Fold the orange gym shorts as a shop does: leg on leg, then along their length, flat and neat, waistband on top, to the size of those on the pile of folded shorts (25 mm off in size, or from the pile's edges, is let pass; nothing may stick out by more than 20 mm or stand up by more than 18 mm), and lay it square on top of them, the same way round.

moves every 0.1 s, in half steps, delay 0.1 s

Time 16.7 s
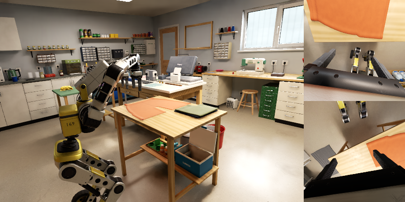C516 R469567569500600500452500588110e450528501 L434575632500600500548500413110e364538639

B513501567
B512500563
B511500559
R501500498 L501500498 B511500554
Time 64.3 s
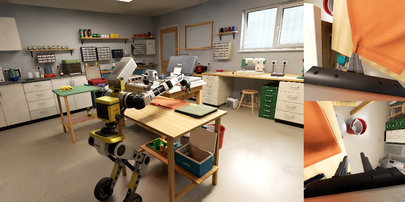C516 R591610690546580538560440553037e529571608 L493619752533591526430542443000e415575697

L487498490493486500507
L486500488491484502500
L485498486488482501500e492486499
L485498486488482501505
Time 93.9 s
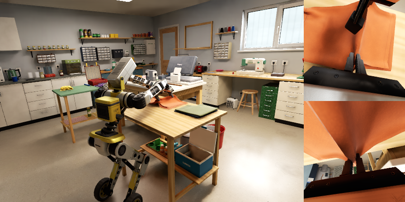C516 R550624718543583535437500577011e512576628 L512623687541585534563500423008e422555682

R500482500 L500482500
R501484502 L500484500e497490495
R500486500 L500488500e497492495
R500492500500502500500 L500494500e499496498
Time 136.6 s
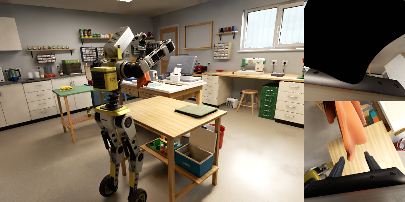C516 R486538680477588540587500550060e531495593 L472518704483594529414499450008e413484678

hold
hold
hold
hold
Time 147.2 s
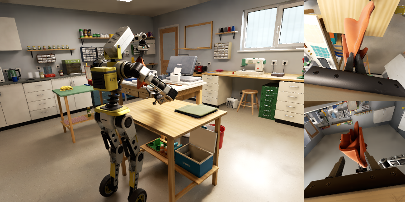C516 R491588674454464581413500450060e531579566 L472518704483594529414499450008e413484678

R515510521491500494500
R513508518491500494500
R510506515492500496500
R508504511495500496500
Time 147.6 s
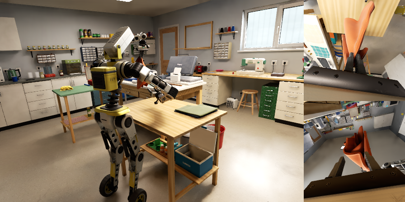C516 R494590678452471583413500450060e533577568 L472518704483594529414499450008e413484678

R504504509496500498500
R501502504
hold
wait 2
B499500499
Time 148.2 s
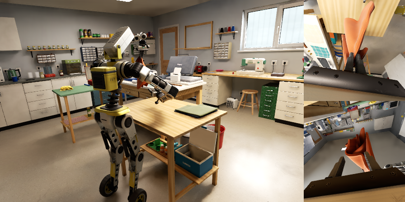C516 R495591680452473583413500450060e533576569 L472518704483594529414499450008e413484678

B494500493
B484500482
B471501468
R501498494 L500494493 B460502456
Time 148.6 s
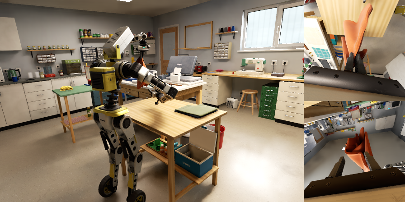C516 R496591671456473586411500455060e528576558 L475518696484594530411499454008e413484672

L499496493502502499500 B451502446
B445503439
R500498497 B440504433
L499496499 B437504429
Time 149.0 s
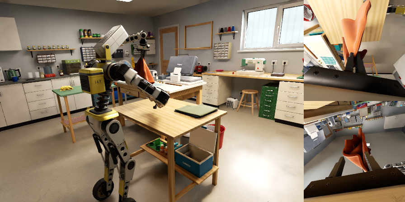C516 R494591636473473592404500472060e505576520 L478518665490594532404500472008e413484654

B436504428
B438504431
B442504435
B449503442
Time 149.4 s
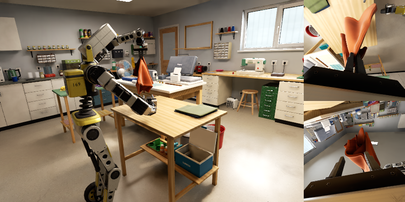C516 R484591598493473596400500493060e470576482 L475518630498594534400500494007e409484633

B457502451
R501502503 L501500503 B466501462
B477501474
L500500504 B489501487
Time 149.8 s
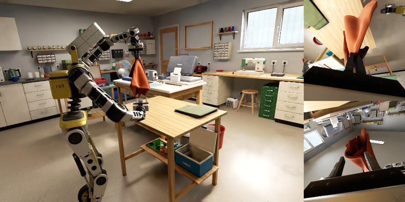C516 R475591578505472596400501505060e446576465 L469518610502594534400500506007e405484622

R502502505
hold
hold
hold
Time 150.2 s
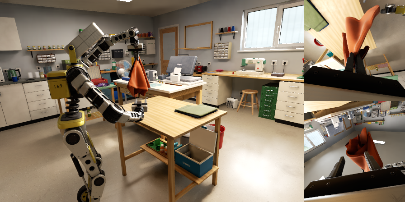C516 R475591578506473596400500506060e446576465 L469518611502594534400500506007e405484622

L498498499
hold
hold
hold
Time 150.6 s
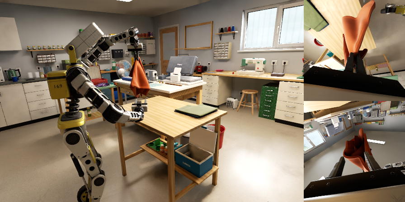C516 R475591578506473596400500506060e445576465 L469518610502594534400500506007e405484622

hold
hold
hold
hold
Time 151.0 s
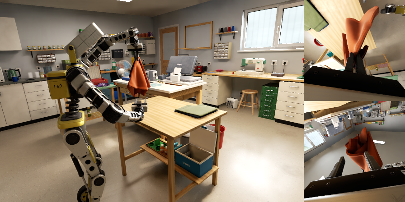C516 R474591578506473596400500506060e445576465 L469518610502594534400500506007e405484622

hold
hold
hold
hold
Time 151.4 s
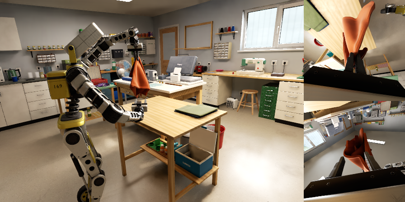C516 R474591578506473596400500506060e445576465 L469518610502594534400500506007e405484622

hold
hold
hold
hold
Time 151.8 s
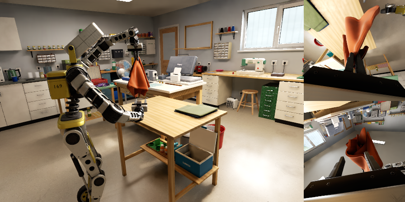C516 R474591578506473596400500506060e445576465 L469518610502594534400500506007e405484622

hold
hold
hold
hold
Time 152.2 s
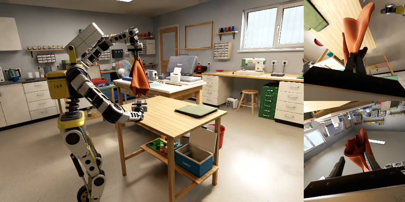C516 R474591578506473596400500506060e445576465 L469518610502594534400500506007e405484622

hold
hold
hold
hold
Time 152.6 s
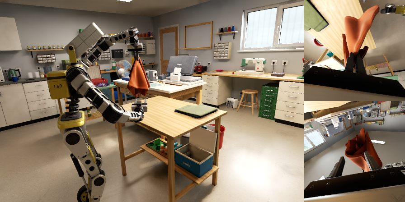C516 R474591578506473596400500506060e445576465 L469518610502594534400500506007e405484622

hold
hold
hold
hold
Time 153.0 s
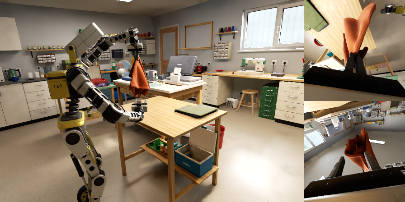C516 R474591578506473596400500506060e445576465 L469518610502594534400500506007e405484622

hold
hold
hold
hold
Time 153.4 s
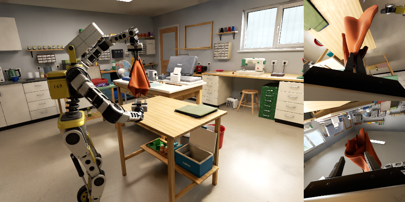C516 R474591578506473596400500506060e445576465 L469518610502594534400500506007e405484622

hold
hold
hold
hold
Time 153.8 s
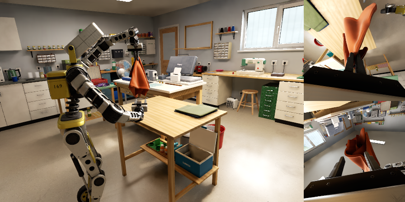C516 R474591578506473596400500506060e445576465 L469518610502594534400500506007e405484622

hold
hold
hold
hold
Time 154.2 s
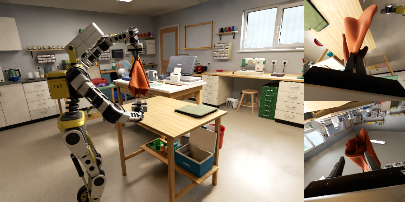C516 R474591578506473596400500506060e445576465 L469518610502594534400500506007e405484622

hold
hold
hold
hold
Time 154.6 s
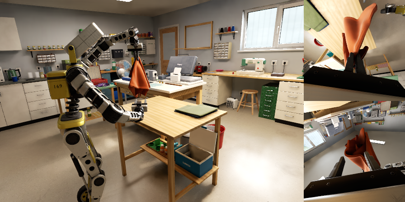C516 R474591578506473596400500506060e445576465 L469518610502594534400500506007e405484622

hold
hold
hold
hold
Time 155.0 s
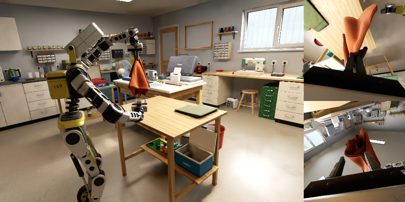C516 R474591578506473596400500506060e445576465 L469518610502594534400500506007e405484622

hold
hold
hold
hold
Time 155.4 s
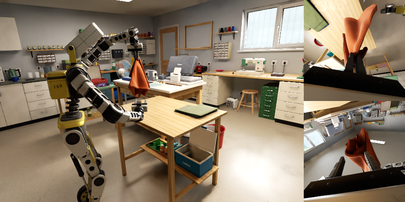C516 R474591578506473596400500506060e445576465 L469518610502594534400500506007e405484622

hold
hold
hold
hold
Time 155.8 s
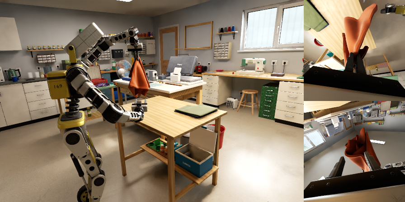C516 R474591578506473596400500506060e445576465 L469518610502594534400500506007e405484622

hold
hold
hold
R503498499 L500498500500506500500
R506496500 L499500497500510500500
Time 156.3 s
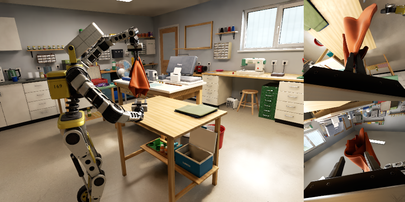C516 R475591578506472596400500506060e445576465 L469518610502594534400500507007e404484622

R509494499497502501500 L499500497500514500500
R509494499496502500497 L499500497500516500500
R510494497 L498500499500518500500
R510494497498502499500 L498500499500520500500
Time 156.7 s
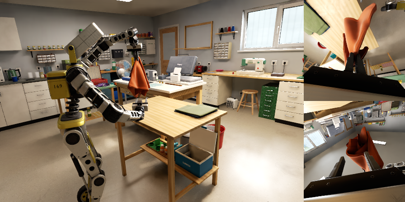C516 R477589578506474596400500507057e446575464 L469519610506594533402500518007e403484625

R511492498497502501500 L499500497501520498500
R511490498497502501500 L499500497501522498500
R513492499497502501500 L499500497502522501500
R513492499496502500496 L499500497500522500500
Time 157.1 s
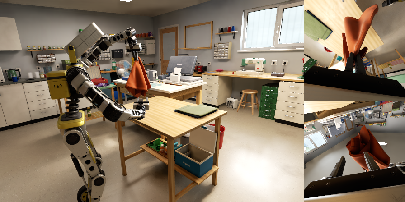C516 R479588577508476597400500508057e447573463 L469519610512594532406500534007e401484628

R514492497 L500500496500524500500e489496513
R514492497497502501497 L497500497500526500500
R514492497496502500500 L497500497500524500500
R513492499496502499500 L497502497500524500500
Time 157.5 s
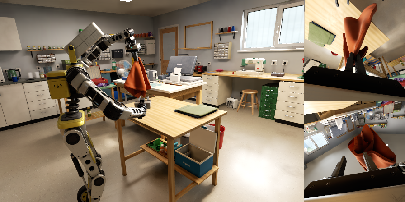C516 R482586577510479597400500510051e448571463 L468519609517594529414500551007e399483631

R513492499498502499500 L499502497500524500500
R513490499497502501500 L499500497500524500500
R514490497496502500500 L497500497500522500500
R512492496496502500497 L497500497500522500500
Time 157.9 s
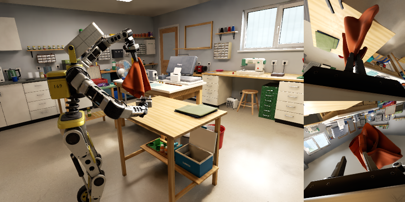C516 R485584577511481598401500511051e449569462 L468520608522594526424500565007e398485635

R511494498497502501500 L500500496501522498500e490500509
R511494500497502501500 L499500497501520498500
R510492497 L497500497500518500500
R510492497498502499500 L499500497500516500500
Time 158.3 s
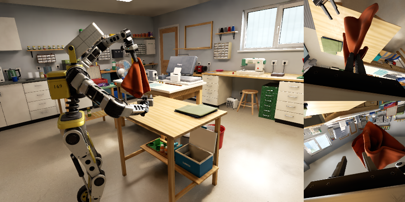C516 R488583576512484598401500512048e450567462 L468520608526594522436500577007e396485637

R509496499 L499500497500514500500
R506496500498502499497 L499500497500512500500
hold
R501498498
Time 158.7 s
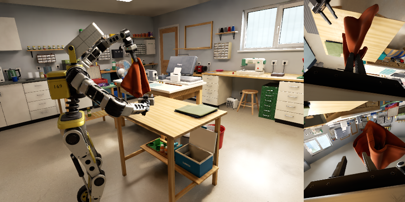C516 R489582576513485598401500514045e450567461 L467521607528594519444500583007e396486639

hold
R500500500
hold
hold
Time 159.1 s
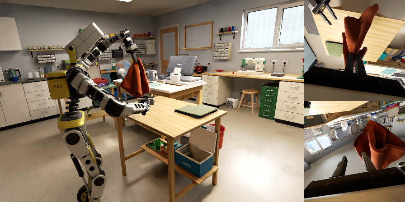C516 R490582576514485598401500514045e450567461 L467521607528594519443500582007e396486639

hold
hold
hold
hold
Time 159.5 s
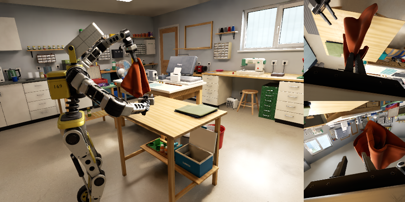C516 R490582576514485598401500514045e450567461 L467521607528594519443500582007e396486639

hold
hold
hold
hold
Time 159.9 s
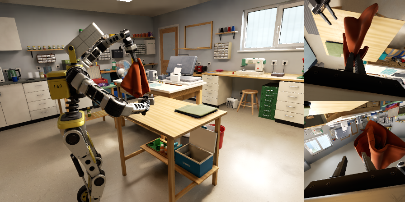C516 R490582576514485598401500514045e450567461 L467521607528594519443500582007e396486639

hold
hold
hold
hold
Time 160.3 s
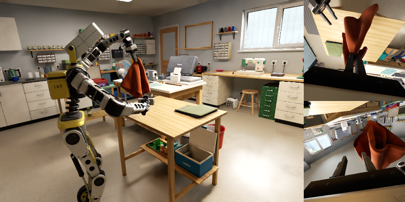C516 R490582576514485598401500514045e450567461 L467521607528594519443500582007e396486639

hold
hold
hold
hold
hold
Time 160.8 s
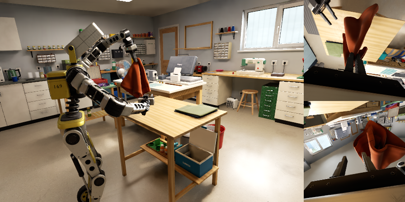C516 R490582576514485598401500514045e450567461 L467521607528594519443500582007e396486639

hold
hold
hold
hold
